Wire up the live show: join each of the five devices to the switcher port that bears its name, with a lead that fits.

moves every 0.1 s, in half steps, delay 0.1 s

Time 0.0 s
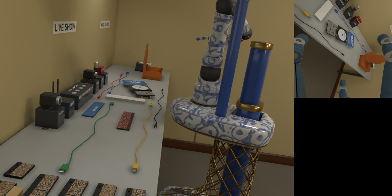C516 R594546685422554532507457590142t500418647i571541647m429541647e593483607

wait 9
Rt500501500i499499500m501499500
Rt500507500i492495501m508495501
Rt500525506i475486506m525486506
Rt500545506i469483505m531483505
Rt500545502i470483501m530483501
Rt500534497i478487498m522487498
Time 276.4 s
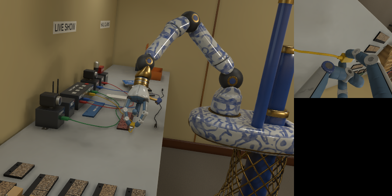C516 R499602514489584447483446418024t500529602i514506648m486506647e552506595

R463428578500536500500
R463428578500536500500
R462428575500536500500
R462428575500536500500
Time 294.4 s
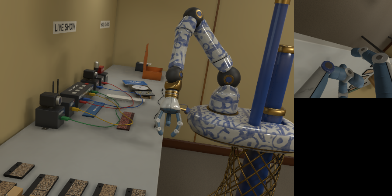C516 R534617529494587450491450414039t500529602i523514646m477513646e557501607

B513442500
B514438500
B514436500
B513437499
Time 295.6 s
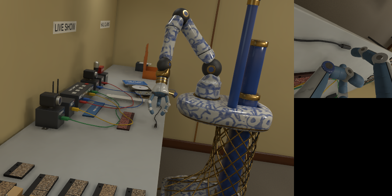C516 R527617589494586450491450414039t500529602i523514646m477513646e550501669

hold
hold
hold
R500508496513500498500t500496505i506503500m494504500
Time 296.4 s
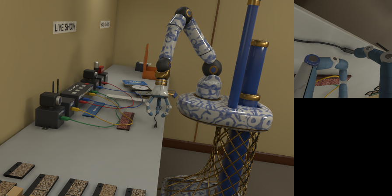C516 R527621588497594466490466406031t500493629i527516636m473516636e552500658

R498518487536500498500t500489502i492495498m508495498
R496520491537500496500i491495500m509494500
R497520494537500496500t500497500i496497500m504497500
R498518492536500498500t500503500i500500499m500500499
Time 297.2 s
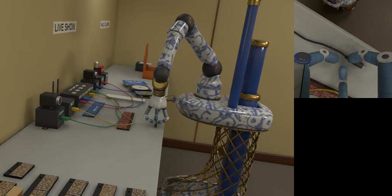C516 R526630586502598518488518402022t500481631i517510631m484509631e550511626

R501518498t500500501i499499500m501500500
Rt500496503i504503504m495503504
R500504500i508506507
hold
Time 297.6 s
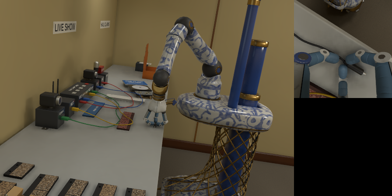C516 R526632586502598521489521403019t500481632i515508631m485508631e550513624

Ri503502502
hold
Rt500504500i499500501m501500501
R500502507t500506500i497499501m503499501
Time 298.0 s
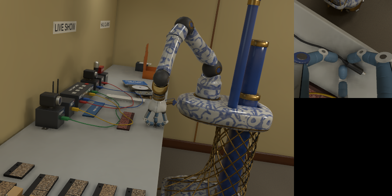C516 R526632586502598521489521403021t500481632i515509631m485509632e550513624

R499502513i497498501m503498501
R499502513t500504500i497498501m503498501
Rt500504500i497498501m503498501
Rt500504501i496498501m504498501
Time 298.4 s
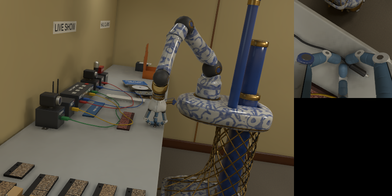C516 R526632588502598521489521403009t500488632i511506632m489506632e550512625

Rt500504500m504498500
Rt500505500i496498500m504498500
Rt500500499i496497500m501500500
R498502499t500501499i499499499m501500499
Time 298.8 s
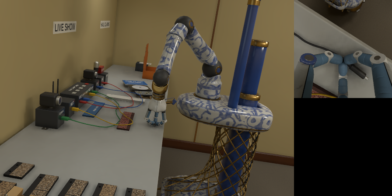C516 R526632588502598521489521403004t500490633i509506633m492504633e550512625

R498494499t500512492i486491488m514492488
R500480500t500521482i475486472m526486472
R502466501t500525476i470483459m530484461
R500458500t500523477i470484462m529484463
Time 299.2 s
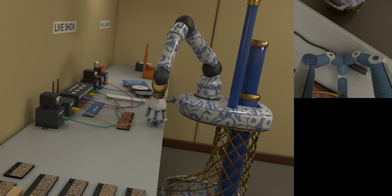C516 R526629588502598521489521403000t500494631i507504632m493503631e550511625

R500472500t500520481i473485469m527486470
R500488500t500517485i476486475m524487476
Rt500514488i479488480m521489481
Rt500512490i482490484m518491485
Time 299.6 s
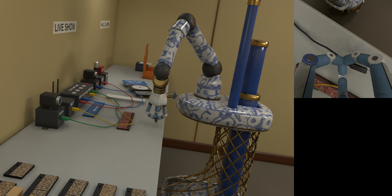C516 R526624588502598521489521403000t500494632i507504632m493503632e552508628

hold
hold
R499480506498502499500
R494458515494506499500
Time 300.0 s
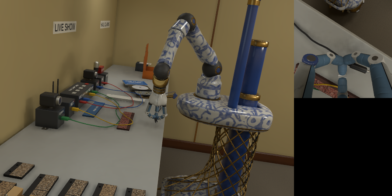C516 R526624588502598521488521403000t500494632i507503633m493502632e552508627

R488444532486516501500
R480440549479524504500
R477440558475526506500
R477444563475528506500t500513490
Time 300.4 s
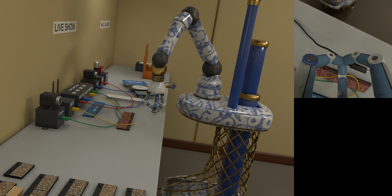C516 R523612595502600509476509403000t500494632i507503633m493502632e557499638

R474448564477528507500
R474448564477528507500
R474450564476528509500m519491484
R474450564477526512500
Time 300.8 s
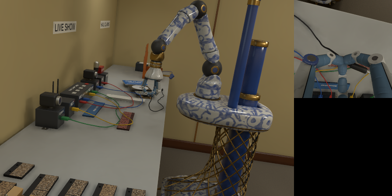C516 R518601608496599491456490411000t500494632i507504633m493503632e569490653

R473450565478526513500
R473450565480528514500i481490483
R474452564480528514500
R474452564479528516500
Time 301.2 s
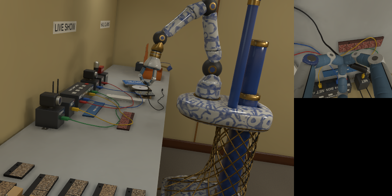C516 R512590622482596477442471424000t500494632i507504633m493503632e583484660

R472452563481528517500t500513489
R473452561483526518500
R478460552487520513500
R484470539491514511500
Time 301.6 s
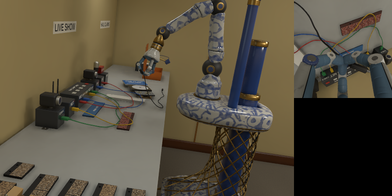C516 R505579636465588469433453443000t500494633i507504633m493503632e597482659

R491484520494508506500
hold
hold
R500500500
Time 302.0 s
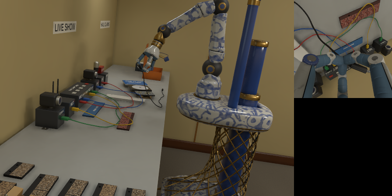C516 R504577639461587468432450446000t500494633i507504633m493503632e599482659

hold
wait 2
B502501500
B504502500
B505503500
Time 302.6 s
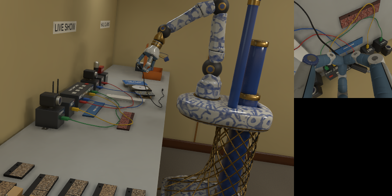C516 R504577639461587468432450446000t500494633i507504633m493503632e599482659

B506503500
B507504500
B508504500
B509504500
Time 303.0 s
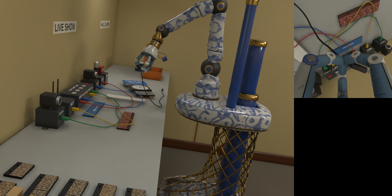C516 R501577638461587468432450446000t500494633i507504633m493503632e596482658

B509504501
B509505501
B509505500
B509505500
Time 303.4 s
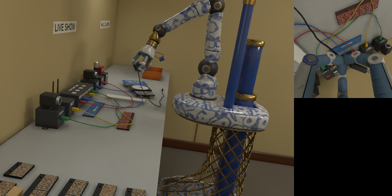C516 R497577636461587468432450446000t500494633i507504633m493503632e592482656

B509504500
B508504500
B507503500
B505503500
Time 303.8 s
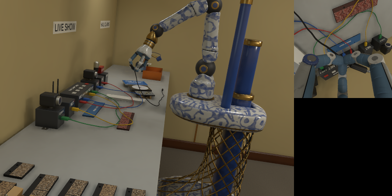C516 R493577635461587468432450446000t500494633i507504633m493503632e588482655

B504502500
B503502500
hold
B501500500
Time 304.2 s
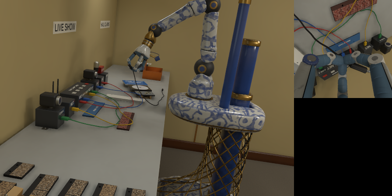C516 R491577634461587468432450446000t500494633i507504633m493503632e586482654

B502501500
B504502501
B506503501
B507504500
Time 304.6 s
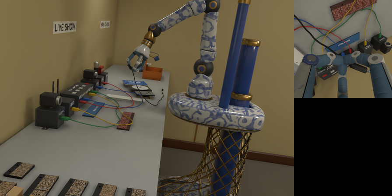C516 R490577633461587468432450446000t500494633i507504633m493503632e584482653

B508504500
B509504500
B509504500
B508504500
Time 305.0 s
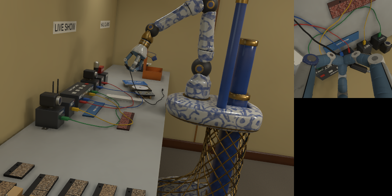C516 R486577632461587468432450446000t500494633i507504633m493503632e581482652

B507504500
B506503500
B504502500
B502501500
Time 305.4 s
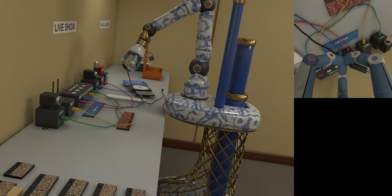C516 R483577631461587468432450446000t500494633i507504633m493503632e578482651

hold
hold
R490510506500508500500
R479520511500516500500
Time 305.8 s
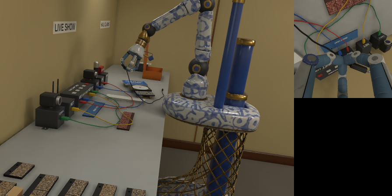C516 R483577630461587468432450446000t500494633i507504633m493503632e578482651

R468532516500524500500
R461538519502530501500
R458542519502534501500t500514488i480489480m521489481
R458542519502536501500t500517485i477487476m524488477
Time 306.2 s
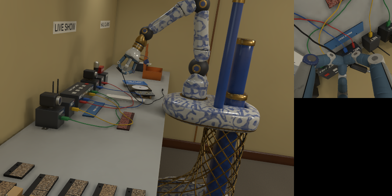C516 R475584634456587477423450460000t500494633i507504633m493503632e568483654

R457542521501538503500t500519482i474486471m526486472
R457542521501536503500t500522479i472484466m528485467
R457542521502536501500t500524476i470483461m530484462
R457542521502536501500t500525473i469482456m532483457
